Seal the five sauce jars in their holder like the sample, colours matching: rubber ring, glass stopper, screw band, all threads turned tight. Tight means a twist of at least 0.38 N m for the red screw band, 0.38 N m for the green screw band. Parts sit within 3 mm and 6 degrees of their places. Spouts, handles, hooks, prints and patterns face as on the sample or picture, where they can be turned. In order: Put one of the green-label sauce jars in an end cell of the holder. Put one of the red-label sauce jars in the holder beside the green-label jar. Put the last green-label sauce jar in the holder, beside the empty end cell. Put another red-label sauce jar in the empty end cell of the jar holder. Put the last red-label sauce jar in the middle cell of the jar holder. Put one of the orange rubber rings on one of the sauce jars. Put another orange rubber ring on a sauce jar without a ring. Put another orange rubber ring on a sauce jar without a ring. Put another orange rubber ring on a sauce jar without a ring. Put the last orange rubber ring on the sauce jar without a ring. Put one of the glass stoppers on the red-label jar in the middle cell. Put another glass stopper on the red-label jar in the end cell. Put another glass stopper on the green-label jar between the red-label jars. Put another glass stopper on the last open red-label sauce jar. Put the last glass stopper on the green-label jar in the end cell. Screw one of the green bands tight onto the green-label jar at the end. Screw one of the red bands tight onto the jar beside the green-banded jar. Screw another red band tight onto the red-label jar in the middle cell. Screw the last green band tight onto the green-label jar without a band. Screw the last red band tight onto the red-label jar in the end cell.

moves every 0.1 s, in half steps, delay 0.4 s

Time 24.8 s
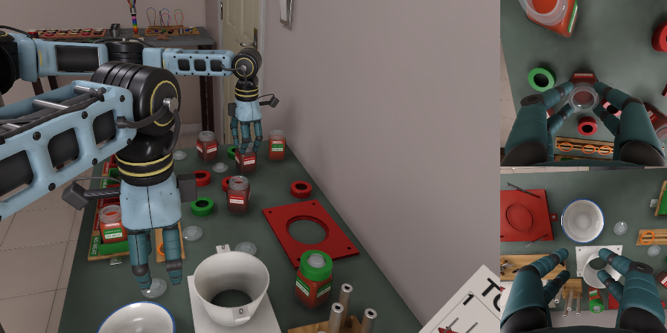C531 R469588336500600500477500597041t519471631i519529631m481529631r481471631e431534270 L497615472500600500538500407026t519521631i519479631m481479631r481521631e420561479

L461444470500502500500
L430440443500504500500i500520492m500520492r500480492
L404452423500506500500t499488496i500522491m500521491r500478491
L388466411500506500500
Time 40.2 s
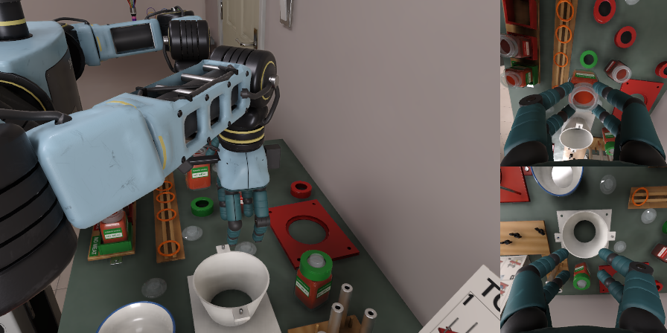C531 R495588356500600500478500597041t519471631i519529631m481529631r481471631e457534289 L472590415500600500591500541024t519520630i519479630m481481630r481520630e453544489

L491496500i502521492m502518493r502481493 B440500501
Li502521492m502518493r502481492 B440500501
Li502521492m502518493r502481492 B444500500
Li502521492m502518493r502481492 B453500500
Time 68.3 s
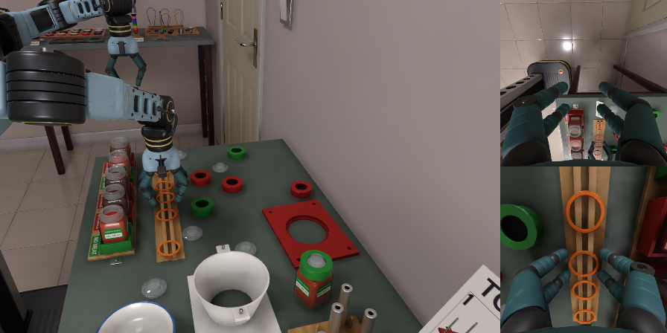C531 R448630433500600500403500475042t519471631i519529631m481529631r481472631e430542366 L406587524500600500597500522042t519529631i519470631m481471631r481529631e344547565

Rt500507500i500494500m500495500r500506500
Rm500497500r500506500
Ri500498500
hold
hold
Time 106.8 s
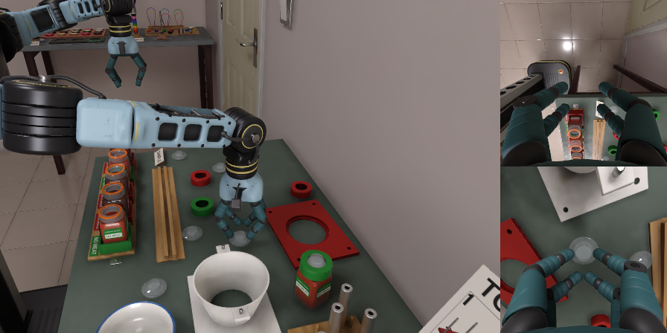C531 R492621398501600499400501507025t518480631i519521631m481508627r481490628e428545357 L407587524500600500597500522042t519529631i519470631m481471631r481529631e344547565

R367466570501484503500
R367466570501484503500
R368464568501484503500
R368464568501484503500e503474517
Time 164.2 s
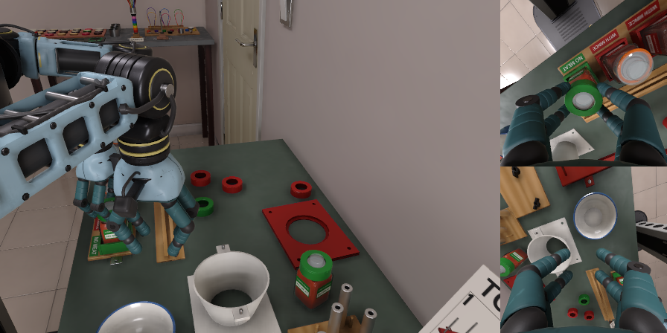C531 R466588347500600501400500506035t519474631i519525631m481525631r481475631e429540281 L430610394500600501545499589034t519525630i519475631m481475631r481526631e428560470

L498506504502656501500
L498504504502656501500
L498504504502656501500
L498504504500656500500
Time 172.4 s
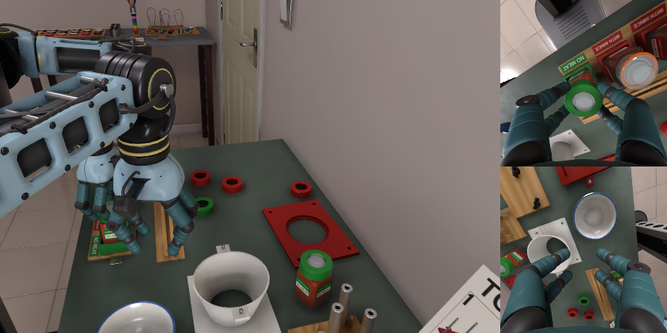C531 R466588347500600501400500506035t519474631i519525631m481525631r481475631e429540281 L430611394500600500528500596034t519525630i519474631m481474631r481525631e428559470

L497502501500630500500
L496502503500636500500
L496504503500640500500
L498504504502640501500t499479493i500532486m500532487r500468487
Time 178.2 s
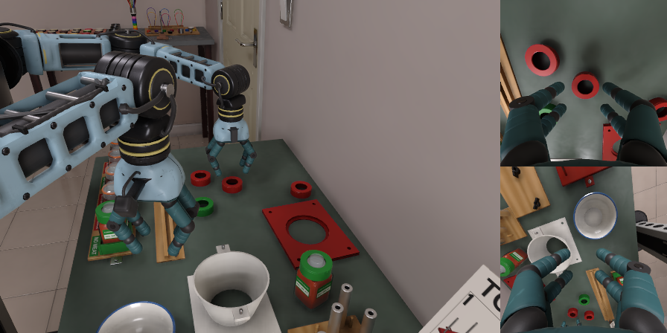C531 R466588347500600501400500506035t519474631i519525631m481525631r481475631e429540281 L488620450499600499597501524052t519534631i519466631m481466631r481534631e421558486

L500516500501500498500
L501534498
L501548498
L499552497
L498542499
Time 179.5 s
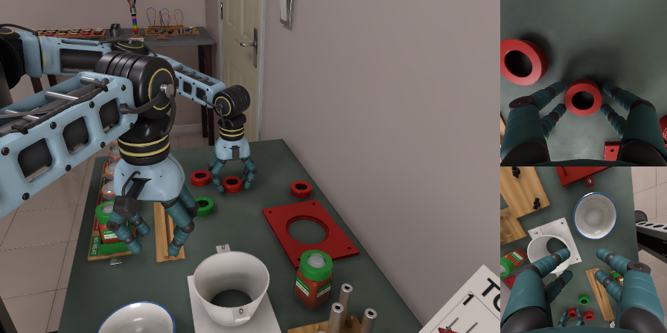C531 R466588347500600501400500506035t519474631i519525631m481525631r481475631e429540281 L489631449500600500597500525052t519534631i519466631m481466631r481534631e421562484

Lt500492500i500508500m500508500r500492500
Lt500495498i500508498m500508498r500492498
Lt500487495i500521493m500521493r500480493
Lt500480492i500532487m500532487r500469487
L496488500500498500500t500483494i500528489m500528489r500474490
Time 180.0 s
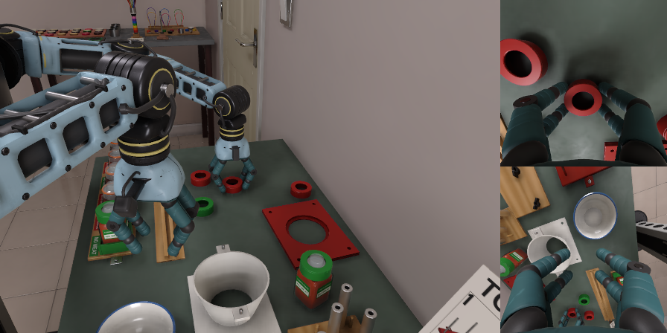C531 R466588347500600501400500506035t519474631i519525631m481525631r481475631e429540281 L489631449500600500597500525038t519526632i519472631m481472631r481527631e421562484

L490470497500494500500t500488497i500521493m500522493r500480494
L471452486500482500500
L442438469500468500500
L414434453500456500500t499487496i500523492m500523492r500478492
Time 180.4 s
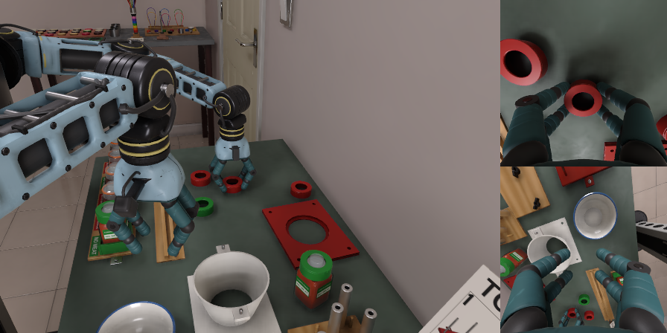C531 R466588347500600501400500506035t519474631i519525631m481525631r481475631e429540281 L489631449500600500597500525034t519524630i519474631m481474631r481525630e421562485

L396434444500448500500t499484494i500526490m500526490r500475490e474468543
L386440437499444502500t499482494i500529489m500529489r500472489
L383444435499442502500i500530487m500531487r500471488
L379448433499442502500
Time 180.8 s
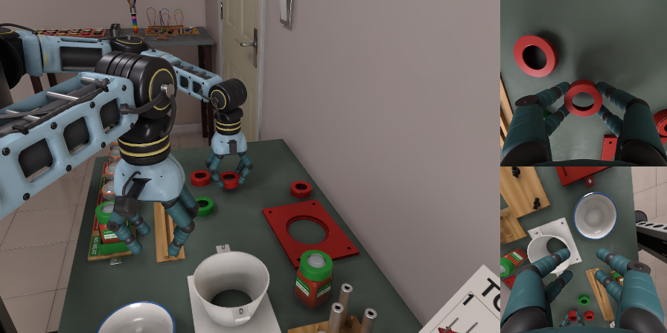C531 R466588347500600501400500506035t519474631i519525631m481525631r481475631e429540281 L484624447501600500594499535035t519525630i519474631m481474631r481525631e419559489

L379448433499442502500
L379448433499442502500
L379446433499442502500
L379448433498440504500
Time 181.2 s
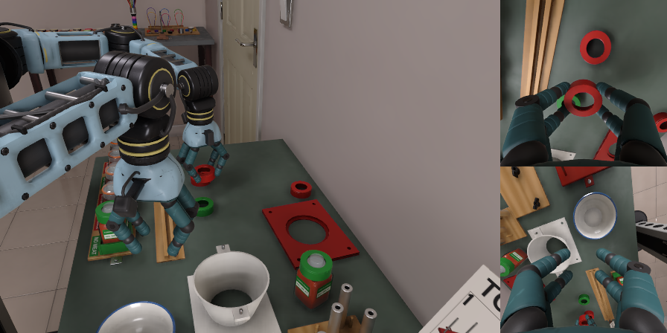C531 R466588347500600501400500506035t519474631i519525631m481525631r481475631e429540281 L467614437501600500580499560034t519524630i519474631m481474631r481525630e416554494

L379450433498440504500
L382458437498444504500
L389470440499450502500
L408490452499460502500
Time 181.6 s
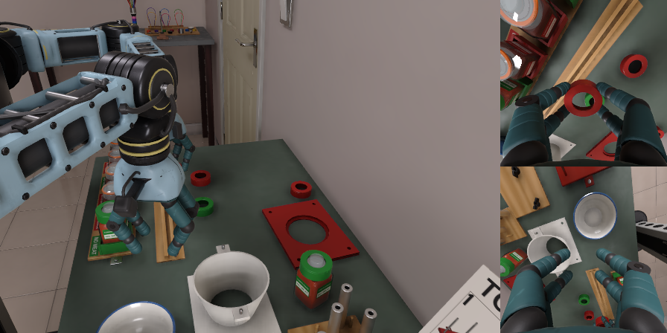C531 R466588347500600501400500506035t519474631i519525631m481525631r481475631e429540281 L449606427502600501558498582034t519524630i519474630m481474631r481525630e415552495

L435508465499474502500
L459516480
hold
Lt499488497i500522493m500522492r500479493
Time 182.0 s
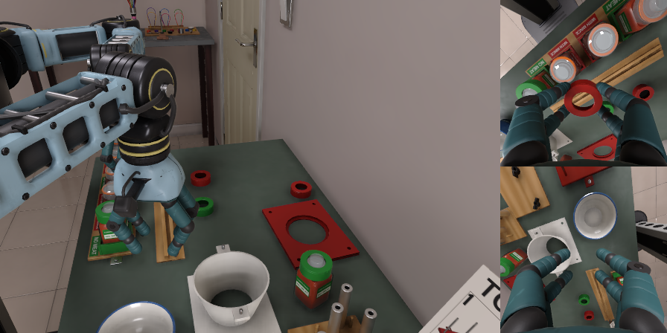C531 R466588347500600501400500506035t519474631i519525631m481525631r481475631e429540281 L432600417501600501532499595034t519524630i519474630m481474631r481525630e418549491

Li501521493m501521493r501480493
hold
hold
hold
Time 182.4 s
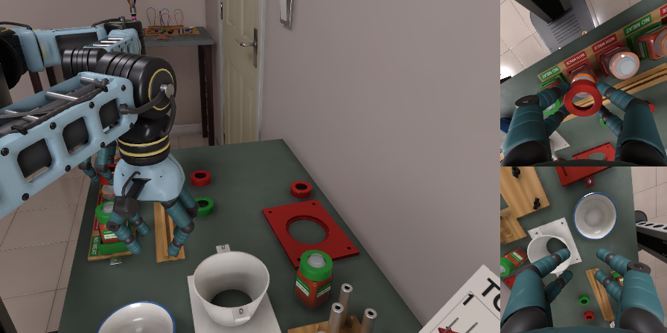C531 R466588347500600501400500506035t519474631i519525631m481525631r481475631e429540281 L426602413501600501524499597034t519524630i519474630m481474631r481525630e420550489

L498508504
L498516504
L497522505
L498524504
L496520503e498504504
L496518503e498502504
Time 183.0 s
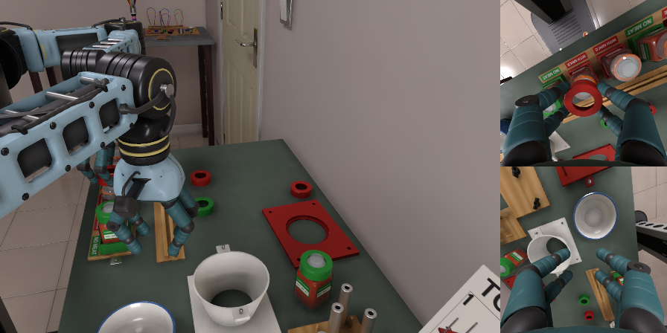C531 R466588347500600501400500506035t519474631i519525631m481525631r481475631e429540281 L425603413500600500523500597035t519525630i519474630m481474631r481525631e420551489

L497512501
L497510501
L497508501
L497506501
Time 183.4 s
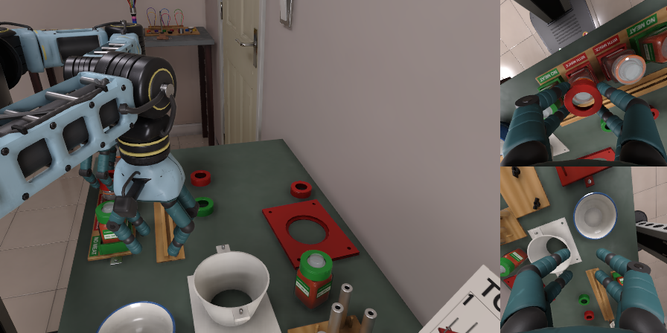C531 R466588347500600501400500506035t519474631i519525631m481525631r481475631e429540281 L425606414500600500524500597035t519525630i519474630m481474631r481525631e419552490

L497506501
hold
L499504502
L499504502
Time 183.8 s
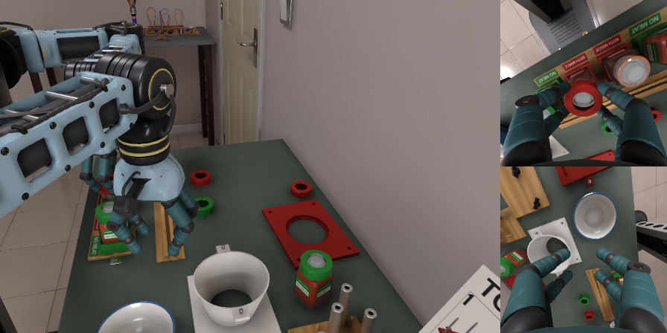C531 R466588347500600501400500506035t519474631i519525631m481525631r481475631e429540281 L425608414500600500523500597035t519525630i519474630m481474631r481525631e419552490

L500504500
L498504499
L498504499
L497504501
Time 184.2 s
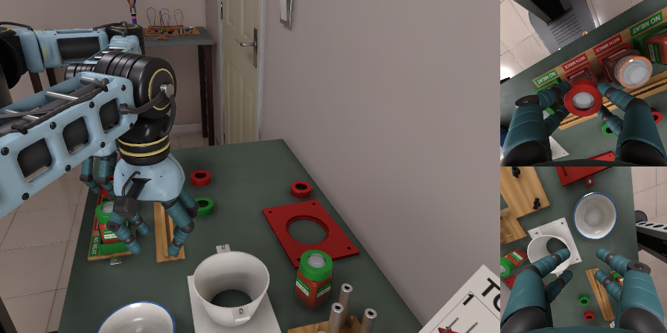C531 R466588347500600501400500506035t519474631i519525631m481525631r481475631e429540281 L425609414500600500524500597035t519525630i519474630m481474631r481525631e419553490

L497504501
hold
hold
hold
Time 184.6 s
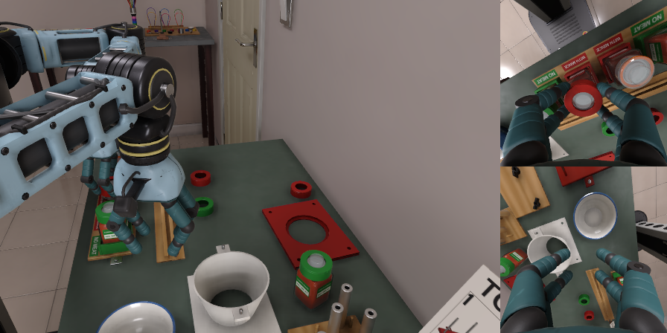C531 R466588347500600501400500506035t519474631i519525631m481525631r481475631e429540281 L425610414500600500523500597035t519525630i519474630m481474631r481525631e419553489

hold
hold
L499500502500514500500
L499502502500554500500
L497502501500598500500
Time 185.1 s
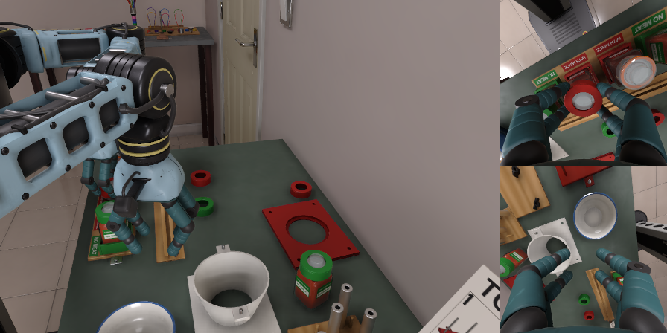C531 R466588347500600501400500506035t519474631i519525631m481525631r481475631e429540281 L425610414500600500523500597035t519525630i519474630m481474631r481525631e419553489

L497504501500630500500i501522493m501522492r501479493
L497504501500646500500t500485495i501525491m501526490r501476491
L497506501500652500500t500483494i501528489m501529488r501473489
L497504501500656500500t500481494i501530488m501530487r501471488
L497504501500656500500t499482494i501530488m501530487r501471488
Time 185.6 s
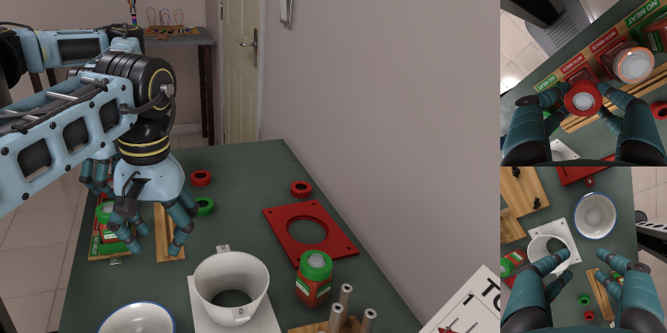C531 R466588347500600501400500506035t519474631i519525631m481525631r481475631e429540281 L425610414500600500551500586035t519525630i519474630m481474631r481525631e419553490

L497502501500656500500t499479493i500532487m500531487r500468487
L497502501500656500500
L497502501500656500500
L497502501500656500500
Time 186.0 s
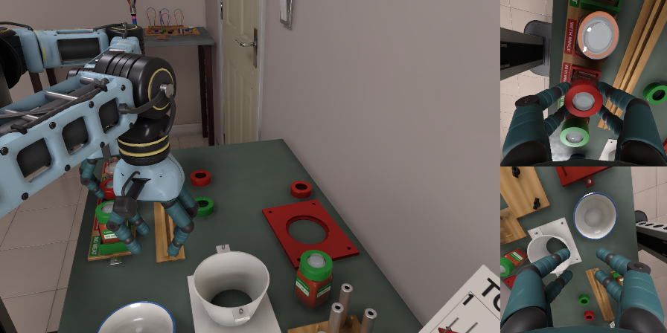C531 R466588347500600501400500506035t519474631i519525631m481525631r481475631e429540281 L425611414500600500597500523034t519525630i519475630m481475630r481525630e419553490

L499502502500656500500
L499502502500656500500
L498504504500656500500
L498502504500656500500
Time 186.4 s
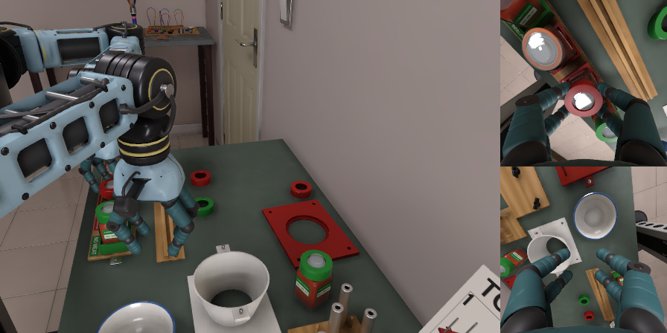C531 R466588347500600501400500506035t519474631i519525631m481525631r481475631e429540281 L425611414500600500588500452034t519524630i519475630m481475630r481525630e419553490

L498502504500654500500
L499502502500656500500
L499502502498656499500
L499502502498656499500
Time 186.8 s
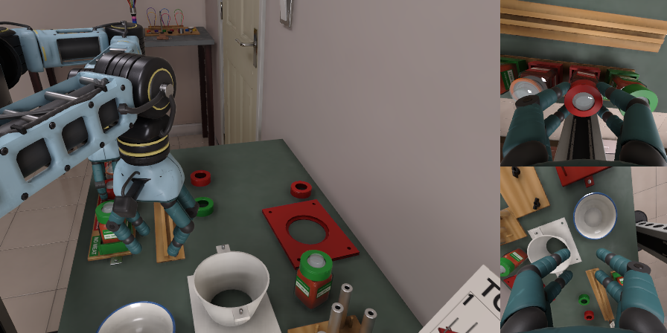C531 R466588347500600501400500506035t519474631i519525631m481525631r481475631e429540281 L425611413499600500514500401034t519524630i519475630m481475630r481525631e419552490

L499504502498656499500
L499504502500656500500
L499502502500656500500
L499502502500654500500
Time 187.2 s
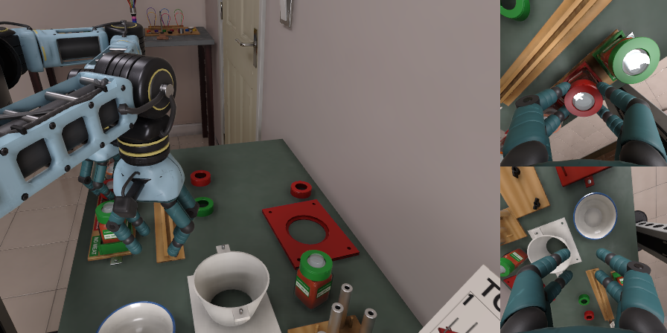C531 R466588347500600501400500506035t519474631i519525631m481525631r481475631e429540281 L425611413500600500437500423034t519525630i519475630m481475630r481525631e419552490

L499502502500654500500
L499502502500656500500
L499504502500656500500
L499502502500656500500
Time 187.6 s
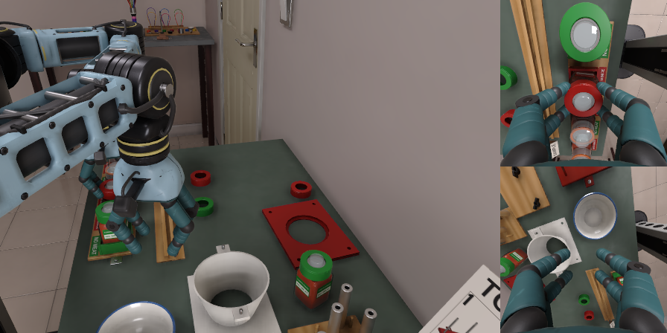C531 R466588347500600501400500506035t519474631i519525631m481525631r481475631e429540281 L425611414500600500400500494034t519525630i519475630m481475630r481525631e419551489

L499502502500642500500
L499502502500600500500
L499502502500556500500
L499502502500524500500
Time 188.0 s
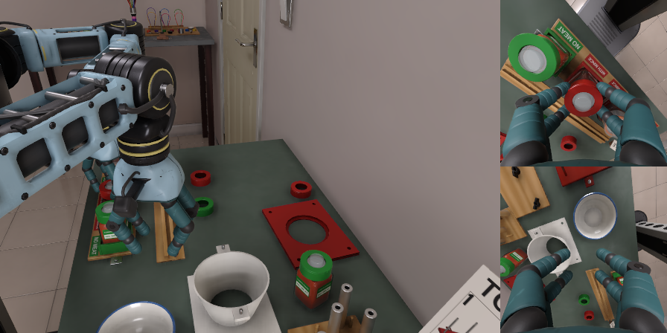C531 R466588347500600501400500506035t519474631i519525631m481525631r481475631e429540281 L425611414500600500428500570034t519525630i519475630m481475630r481525631e419551489

hold
hold
hold
hold
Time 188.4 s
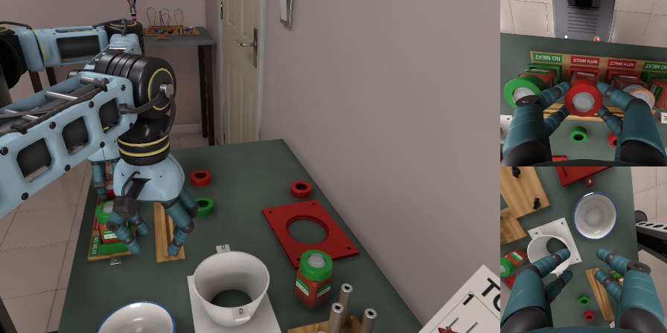C531 R466588347500600501400500506035t519474631i519525631m481525631r481475631e429540281 L425611414500600500473500596034t519524630i519475630m481475630r481525630e419551490

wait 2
L499500502500484500500i500531487r500469487
L499498502500464500500t499487496i500521493m500521493r500479493
L499498502500428500500t499500500i500504499m500504499r500496499
L497496501500398500500t500509501i500493501m500493501r500508501
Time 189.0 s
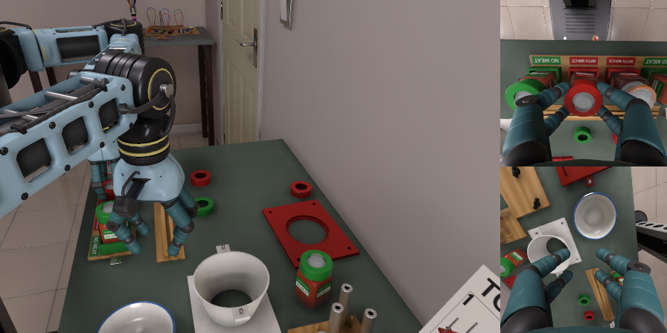C531 R466588347500600501400500506035t519474631i519525631m481525631r481475631e429540281 L425611414500600500475500597034t519524630i519475630m481475630r481525630e419551490

L497496501500374500500t500509501i500491501m500491501r500509501
L497498501500364500500t500509500i500491500m500491500r500509500
L497500501500360500500t500503500i500495500m500495500r500505500
L497500501500358500500i500499500m500499500r500501500e500500500
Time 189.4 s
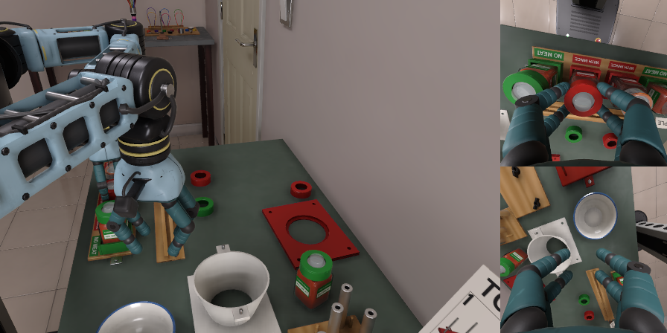C531 R466588347500600501400500506035t519474631i519525631m481525631r481475631e429540281 L426611414500600500455500589037t519526630i519473631m481473631r481526631e419551490

L497500501500358500500t500499500
L497498501501358498500
L497498501501358498500
L497498501501358498500
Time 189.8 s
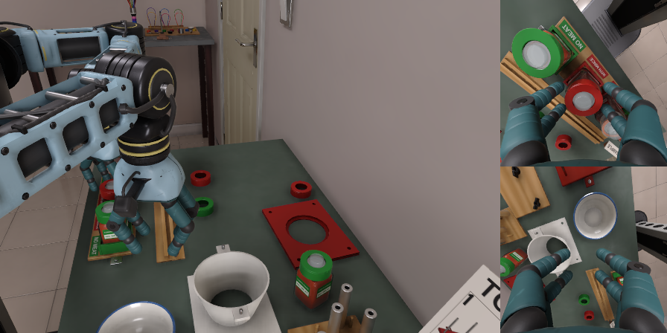C531 R466588347500600501400500506035t519474631i519525631m481525631r481475631e429540281 L426611414499600500404500529054t519535631i519465631m481465631r481535631e419552489

L497500501500358500500
L499500502500360500500
L499500502500360500500
L497500501501358498500
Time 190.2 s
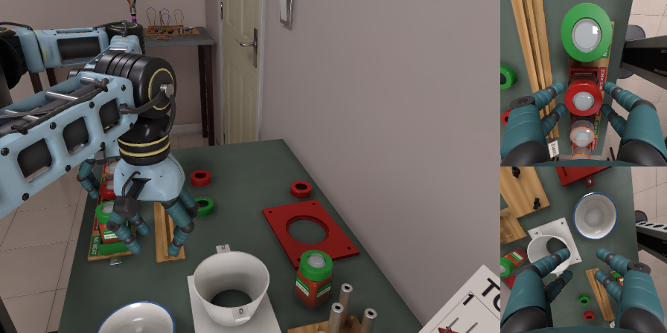C531 R466588347500600501400500506035t519474631i519525631m481525631r481475631e429540281 L425611414500600500410500456053t519534631i519466631m481466631r481534631e420552489

L497500501501358498500
L497500501501358498500
L497500501500358500500e499500502
L496500503500358500500
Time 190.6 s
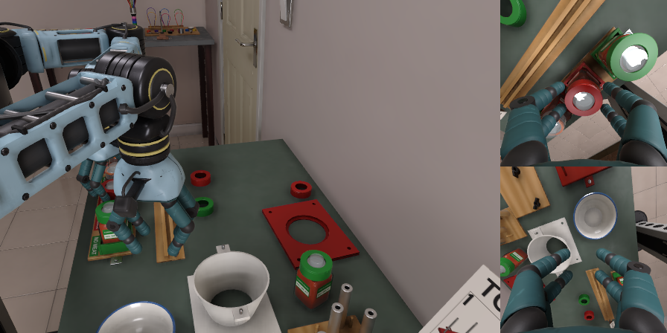C531 R466588347500600501400500506035t519474631i519525631m481525631r481475631e429540281 L426611414499600500465500406053t519534631i519466631m481466631r481534631e419553489

L496500503500358500500
L497498501500366500500
L497498501501400498500
hold
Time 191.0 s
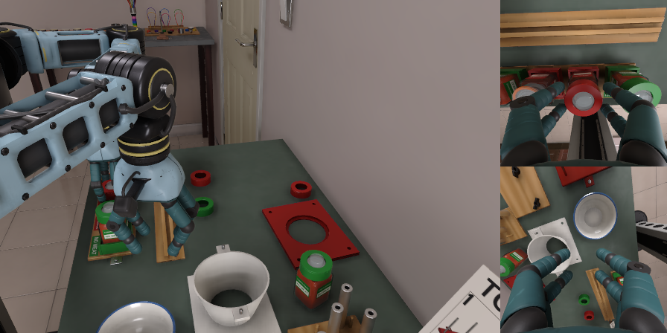C531 R466588347500600501400500506035t519474631i519525631m481525631r481475631e429540281 L426611414500600500539500408053t519534631i519466631m481466631r481534631e419554490

L497500501500474500500
hold
hold
hold
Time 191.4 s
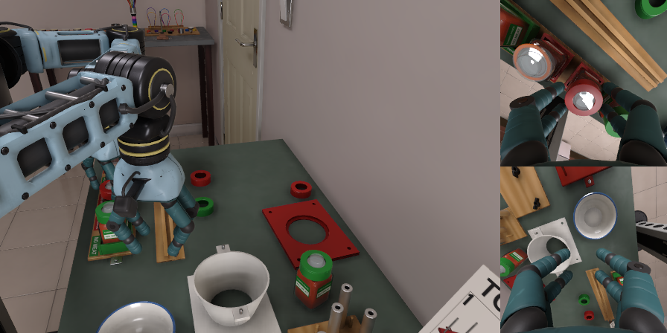C531 R466588347500600501400500506035t519474631i519525631m481525631r481475631e429540281 L425611414500600500583500445053t519534631i519466631m481466631r481534631e419554490

hold
hold
Lt500489500i500511500m500511500r500489500
Lt500488500i500512500m500512500r500488500
Lt500492500i500508500m500508500r500492500
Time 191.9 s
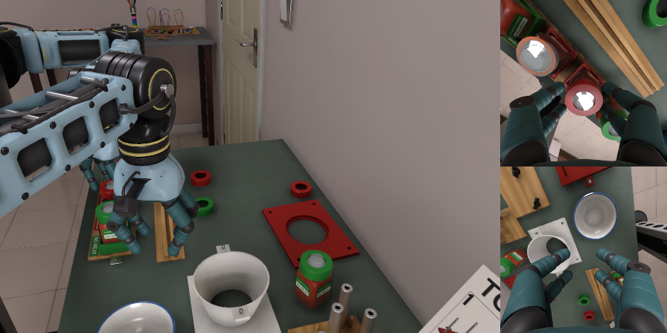C531 R466588347500600501400500506035t519474631i519525631m481525631r481475631e429540281 L425611414499600500586501448053t519534631i519466631m481466631r481534631e419555490

Lt500496499i500508498m500508498r500492498
Lt500488496i500520493m500520493r500480493
L497502501t500480493i500531487m500531487r500469487
L497504501t500486495i500523491m500523491r500477491
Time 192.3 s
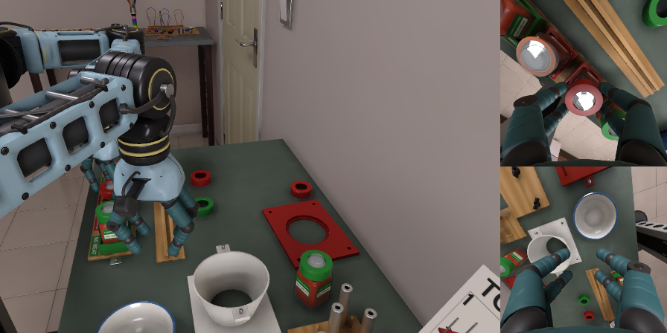C531 R466588347500600501400500506035t519474631i519525631m481525631r481475631e429540281 L425611414499600500586501448038t519527631i519473632m481473632r481527632e419555490

Lt499485496i500524492m500524492r500476492
L497504501
Lt499483495i500527490m500527490r500473490
Lt500480493i500530488m500530488r500470488
Lt500478492i500533486m500532486r500467486
L499504502500518500500
L499504502500556500500
L499502502500594500500t499479493
L497502501500618500500
